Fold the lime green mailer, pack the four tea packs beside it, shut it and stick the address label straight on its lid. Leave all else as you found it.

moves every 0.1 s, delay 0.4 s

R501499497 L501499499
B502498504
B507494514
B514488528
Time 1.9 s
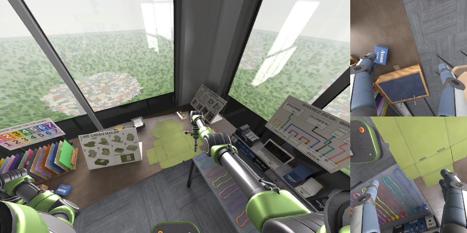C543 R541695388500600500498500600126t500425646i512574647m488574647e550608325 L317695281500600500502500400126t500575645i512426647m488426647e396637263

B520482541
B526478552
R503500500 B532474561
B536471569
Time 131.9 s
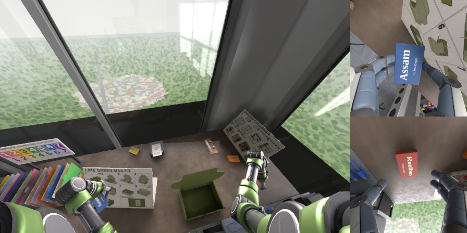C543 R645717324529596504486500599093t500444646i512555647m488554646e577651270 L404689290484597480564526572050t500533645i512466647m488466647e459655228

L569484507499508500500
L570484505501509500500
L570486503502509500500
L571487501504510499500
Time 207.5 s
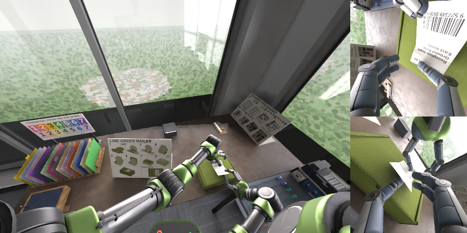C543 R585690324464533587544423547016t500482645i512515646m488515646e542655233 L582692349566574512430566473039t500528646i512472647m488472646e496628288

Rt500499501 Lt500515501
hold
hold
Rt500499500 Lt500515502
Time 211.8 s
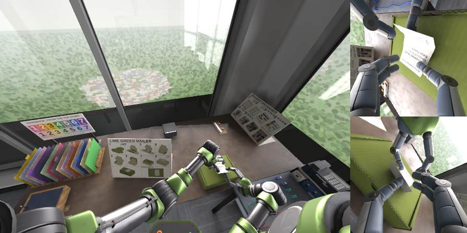C543 R587688326455533583539424552019t500479646i512515646m488515646e549656238 L577693341566574513431566472035t500525644i512472647m488472646e489637280

R504499498500505500500t500505498 Lt500512502
R503499499t500506498 Lt500513502
Rt500506498
Lt500514502
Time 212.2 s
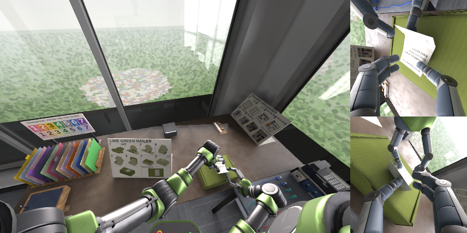C543 R588688326461533586542424549020t500478647i512515646m488515646e547656236 L577692341566574513431567472036t500525645i512472647m488472646e489637280

hold
Lt500515502
hold
R500499500 Lt500515502
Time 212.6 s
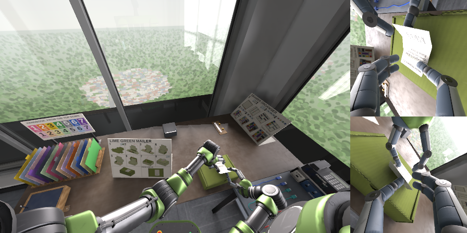C543 R589688326463533587543424548016t500482645i512515646m488515646e546655236 L577692341566574513431567472036t500526645i512472647m488472646e489637280

R501499500500502500500t500500499 Lt500516502
R503499501500503500500t500500499
R504499501500504499500t500501500 Lt500516502
R505499501500504499500t500501500 Lt500517502
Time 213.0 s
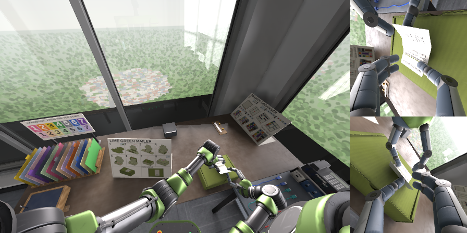C543 R589688326463533587543424548015t500483645i512515646m488515646e546655236 L577692341566574513431567472037t500527645i512472647m488472646e489637280

R504500500500504500500
R503500500500504500500t500500501 Lt500517502
hold
Lt500517502
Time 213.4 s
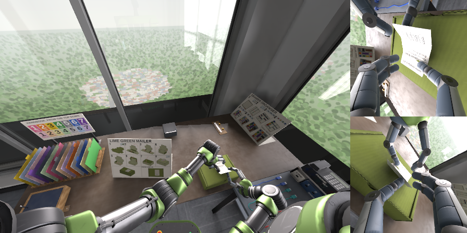C543 R590688327466534588545424546015t500483645i512515646m488515646e546655236 L577692341566574513431567472038t500527645i512472647m488472646e489637281

hold
Lt500518502
hold
hold
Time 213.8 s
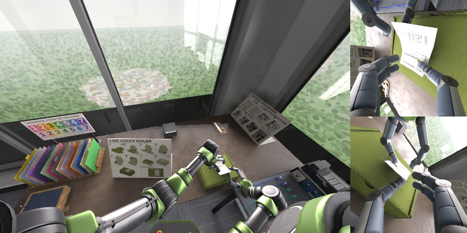C543 R591688327469534589546424545015t500483646i512515646m488515646e545655236 L577692341566574513431567472038t500528645i512472647m488472646e489637280

R500499500 Lt500518501
R501499500500501500500
R502499500500502500500 L497506498
R502499500
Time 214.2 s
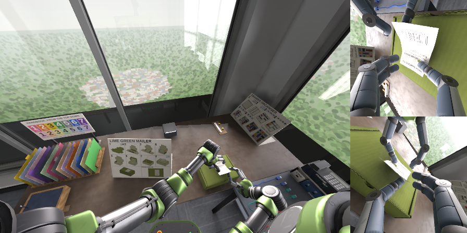C543 R591688327469534589546424545015t500483646i512515646m488515646e545655236 L577692341566574513431567472039t500528646i512472647m488472646e489637281

R502499500500502500500
R503499500500502500500
Lt500518502
hold
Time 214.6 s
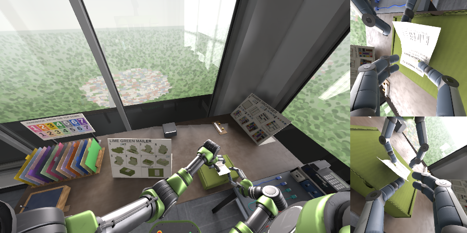C543 R592688327471534589547424544015t500483646i512515646m488515646e545655236 L577692341566574513431567472039t500529645i512472647m488472646e489637280

hold
hold
L498501499500499501500
L499495499500498501500
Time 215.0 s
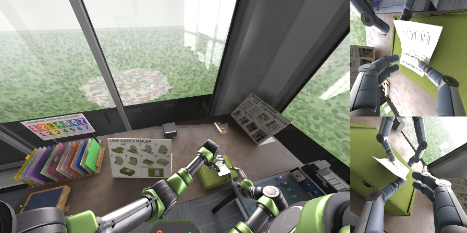C543 R593688327472534590548424544015t500483646i512515646m488515646e545655236 L577692341566574513431567472039t500529645i512472647m488472646e489637280

L502490501
L504487503500498500500
L508489506t500510500
L512492509t500503500
